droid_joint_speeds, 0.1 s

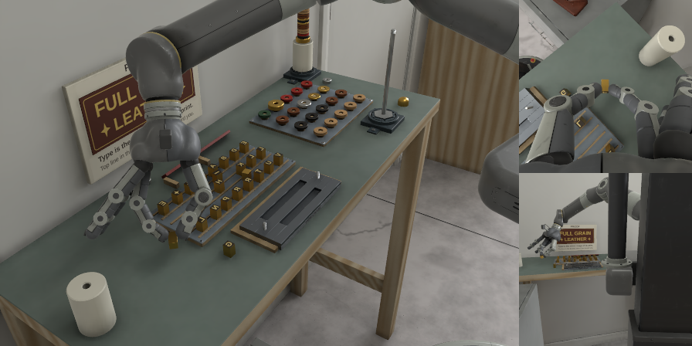R joints -29 60 33 61 -16 81 -38, 432 593 78, -47 33 -82, 51 86 5, 10, tips 0 -18 176, 30 119 162, 0 15 178, -30 119 162. Torso joints 803. Base. Camera -170 885 631, 64 -51 -57, -64 -77 -3

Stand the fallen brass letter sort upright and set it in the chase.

[-0.71, -0.60, -0.56, 0.52, -0.69, -0.51, 0.73, 1.00, 0.000, 0.000, 0.000, 0.000, 0.000, 0.000, 0.000, 0.000, 0.000, 0.000, 0.000, 0.000, -0.001, 0.000, 0.000, 0.00]
